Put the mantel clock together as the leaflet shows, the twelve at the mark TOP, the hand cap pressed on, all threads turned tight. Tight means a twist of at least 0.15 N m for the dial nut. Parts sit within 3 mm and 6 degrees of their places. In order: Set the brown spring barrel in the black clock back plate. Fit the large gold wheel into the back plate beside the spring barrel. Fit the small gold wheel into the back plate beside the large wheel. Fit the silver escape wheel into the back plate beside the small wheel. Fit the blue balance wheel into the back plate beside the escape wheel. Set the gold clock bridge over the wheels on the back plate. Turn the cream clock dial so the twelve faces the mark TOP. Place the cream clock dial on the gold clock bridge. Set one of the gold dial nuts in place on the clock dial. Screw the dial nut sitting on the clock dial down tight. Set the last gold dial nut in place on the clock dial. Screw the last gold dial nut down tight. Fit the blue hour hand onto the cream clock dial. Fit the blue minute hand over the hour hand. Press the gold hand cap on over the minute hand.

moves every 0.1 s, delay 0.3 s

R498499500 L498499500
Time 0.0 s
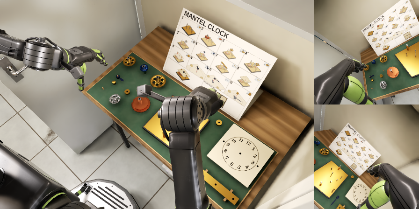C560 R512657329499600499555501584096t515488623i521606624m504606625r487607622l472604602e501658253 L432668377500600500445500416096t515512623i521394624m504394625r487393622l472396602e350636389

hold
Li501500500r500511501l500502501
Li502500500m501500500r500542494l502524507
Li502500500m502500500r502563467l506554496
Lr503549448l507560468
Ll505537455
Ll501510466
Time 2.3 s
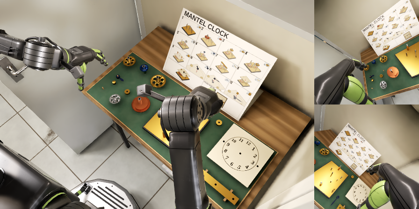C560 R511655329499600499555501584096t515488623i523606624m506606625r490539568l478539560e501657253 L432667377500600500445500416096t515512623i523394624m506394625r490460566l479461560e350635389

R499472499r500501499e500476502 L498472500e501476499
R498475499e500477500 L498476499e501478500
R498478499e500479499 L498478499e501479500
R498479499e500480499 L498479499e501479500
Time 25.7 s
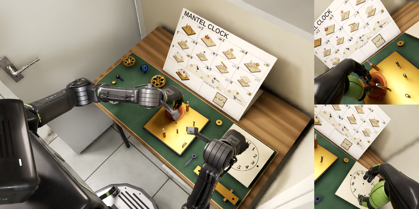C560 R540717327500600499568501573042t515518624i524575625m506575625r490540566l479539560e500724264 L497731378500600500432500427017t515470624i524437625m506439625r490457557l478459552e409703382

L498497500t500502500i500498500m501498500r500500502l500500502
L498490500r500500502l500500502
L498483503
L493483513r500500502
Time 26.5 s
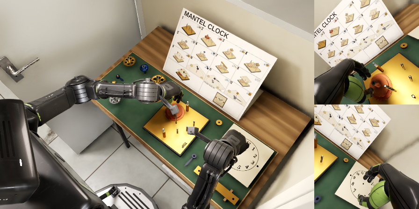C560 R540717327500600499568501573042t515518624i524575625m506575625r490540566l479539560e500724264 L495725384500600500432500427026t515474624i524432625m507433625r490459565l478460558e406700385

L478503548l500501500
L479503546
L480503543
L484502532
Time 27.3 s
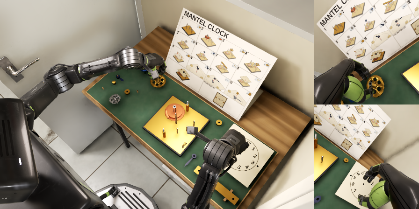C560 R540717327500600499568501573042t515518624i524575625m506575625r490540566l479539560e500724264 L480728419500600500432500427026t515474624i524432625m507433625r490459566l479461559e388696393

hold
hold
hold
L500499499
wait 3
L500504498t500498500i500501500e500499501
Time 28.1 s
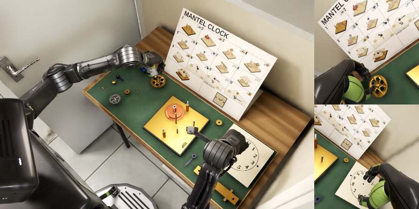C560 R540717327500600499568501573042t515518624i524575625m506575625r490540566l479539560e500724264 L479728419500600500432500427026t515474624i524432625m507433625r490459566l479461559e388696393

L501509498t500494499i499503500m499502500r500500499l500499499
L500512499t500499500i500501500m499500500r500501500l500499500
L500512498t500496499i500503499m500502499r500500499l500500499
L500510498t500498501i500505500m500504501r500500501l501500501
L500508499
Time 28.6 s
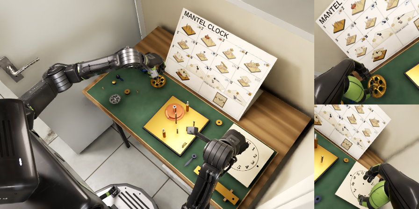C560 R540717327500600499568501573042t515518624i524575625m506575625r490540566l479539560e500724265 L480731419500600500432500427021t515470624i523434625m506434625r490459565l478461559e387697393

Lt500498501i500504501m500504501
Lt500495500i500505500m500506500
L499499499t500495500i500506500m500506500
Lt500494500i500506500m500506500
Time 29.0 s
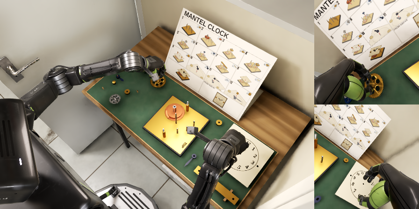C560 R540717327500600499568501573042t515518624i524575625m506575625r490540566l479539560e500724265 L480735419500600500432500427015t515468625i523439625m506437626r490460566l479461560e387699392

Lt500498499i500502499m500502499
Lt500493498i499502499m500503498r500500499l500500499
Lt501489496i499504498m500504497r500500497l500500497
Lt501487496i499505498m500506497
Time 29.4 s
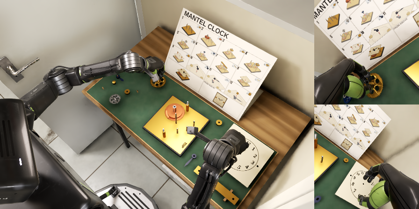C560 R540717327500600499568501573042t515518624i524575625m506575625r490540566l479539560e500724265 L480735419500600500432500427007t515465625i524444626m506442626r490460566l479461560e387699392

L499498499t501489496r500500497l501500497
L499496499t500489496i499506498m500507497r500500497
L500492499r500500497l501500498
L500483499r500500497l500500498
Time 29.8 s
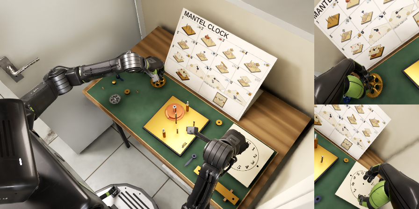C560 R540717327500600499568501573042t515518624i524575625m506575625r490540566l479539560e500724265 L480735419500600500432500427005t516463624i524444625m506442625r490460564l479461557e387699392

L500477499
L499479499m499507497r500499497l500500498
L499485499
hold
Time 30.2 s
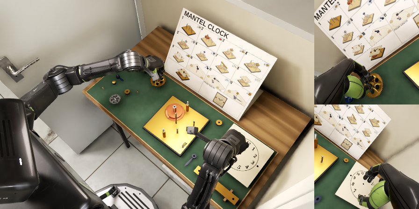C560 R540717327500600499568501573042t515518624i524575625m506575625r490540566l479539560e500724265 L480731419500600500432500427005t516463624i524445625m507442625r490460560l479460554e388697393

Lr499499498l500499499
hold
L500498499
Lr500499499l500499499
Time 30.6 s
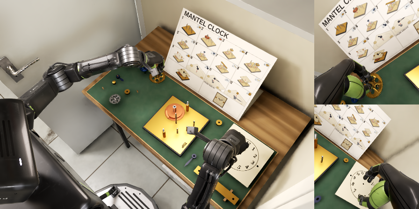C560 R540717327500600499568501573042t515518624i524575625m506575625r490540566l479539560e500724264 L480726419500600500432500427004t516463624i524445625m506442625r490459558l479460553e388696394

hold
L500497496
L503495489500501500500
L507490478500502500500
L511485465500503500500
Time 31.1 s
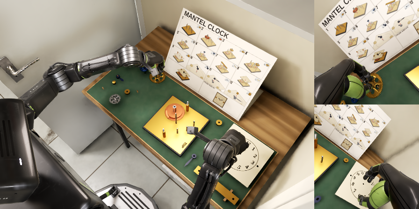C560 R540717327500600499568501573042t515518624i524575625m506575625r490540566l479539560e500724264 L480726419500600500432500427004t516463624i524445625m506442625r490458556l478459551e388696394

L515482456500504500500
L516482453500505500500e522496496
L516482452500505500500
R499499499 L515481452500504500500
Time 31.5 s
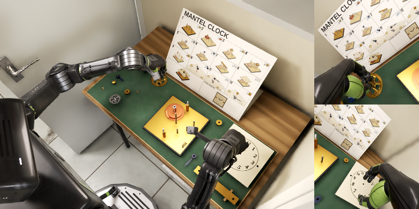C560 R540717327500600499568501573042t515518624i524575625m506575625r490540566l479539560e500724264 L484722408500600500430500429004t516463624i524445625m506442625r490458556l478459551e393696393

L516481452500504500500
L516481453500505500500
L516482453500505500500
L515484453500504500500e530486490
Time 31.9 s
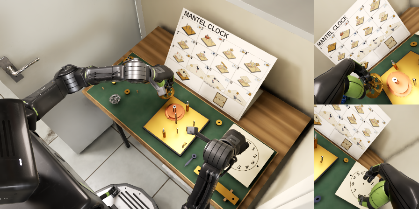C560 R540717327500600499568501573042t515518624i524575625m506575625r490540566l479539560e500724264 L491715387500600500425501434004t516463624i524445625m506442625r490458556l478459551e405694389

L510488465500503500500e521482496
L504493484e510488499
hold
hold
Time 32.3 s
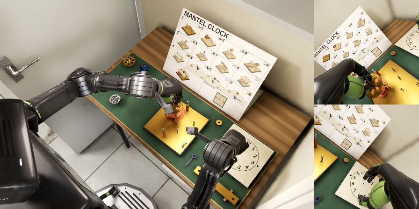C560 R540717327500600499568501573042t515518624i524575625m506575625r490540566l479539560e500724264 L498708367501600501421501439004t516463624i524445625m506442625r490458556l478459551e416689385

hold
hold
L499503499
L499507500e497498503
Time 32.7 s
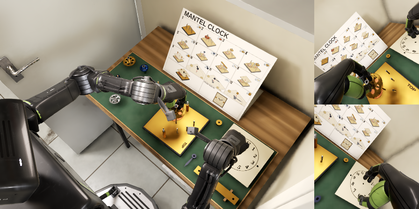C560 R540717327500600499568501573042t515518624i524575625m506575625r490540566l479539560e500724264 L499707365500600501420501439004t516463624i524445625m506442625r490458556l478459551e417688385

L499508500e496496505
L498506501e497496504
L498504500e498498502
hold
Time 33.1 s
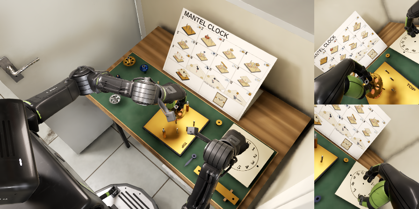C560 R540718327500600499568501573042t515518624i524575625m506575625r490540566l479539560e500724264 L499710365500600501420501439004t516463624i524445625m506442625r490458556l478459551e416688386

hold
hold
hold
hold
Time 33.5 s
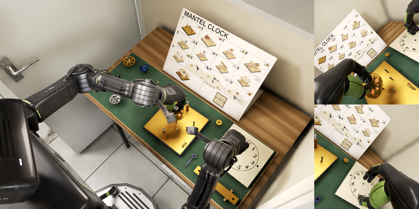C560 R540717327500600499568501573042t515518624i524575625m506575625r490540566l479539560e500724264 L499711365500600500420501439004t516463624i524445625m506442625r490458556l478459551e415687387

L498498500t499490497r500499500
hold
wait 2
L498506500
L498514500
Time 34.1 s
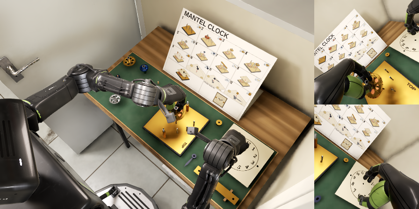C560 R540717327500600499568501573042t515518624i524575625m506575625r490540566l479539560e500724264 L499711365500600500420501439004t515463624i524445625m506443625r490457556l478459551e415687387

L498522500
L498527500
L497531499
L498530499t499492498i499503499m500505498
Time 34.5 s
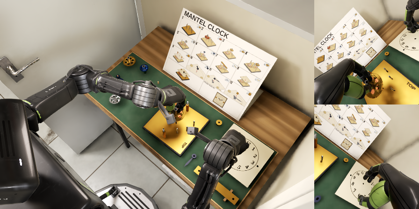C560 R540717327500600499568501573042t515518624i524575625m506575625r490540566l479539560e500724264 L499715365500600500420501439004t515463624i524445625m506443625r490457556l478459551e414690386

L498522499t500497499i500501499m500502499
L498514499t500501500i500499500m500499500
Lt500503500i500497500m500497500
L499501500t500505500i500495500m500495500
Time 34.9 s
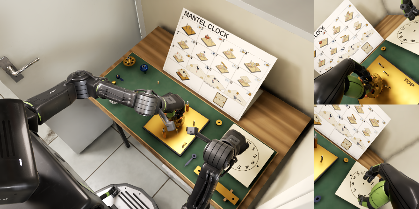C560 R540717327500600499568501573042t515518624i524575625m506575625r490540566l479539560e500724264 L498729365500600501420500439005t515464624i524445625m506442625r490457556l478459551e411697385

Lt500508500i500490500m500492500r500502503l500500503
Lt500505500m500495500r500501503l500501503
Li499496500r500502506l501502506
Lr500501504l500501503
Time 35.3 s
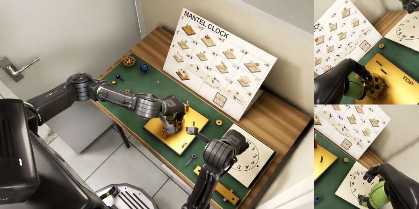C560 R540717327500600499568501573042t515518624i524575625m506575625r490540566l479539560e500724264 L498731365500600501421501439014t515468624i524440625m506438626r490457556l478459551e410698384

L498497499t500502500i500499500m500499500l500500503
L498491499r500500502l500500502
L499483500m500499500r500500502e504490504
L499473500r500500502
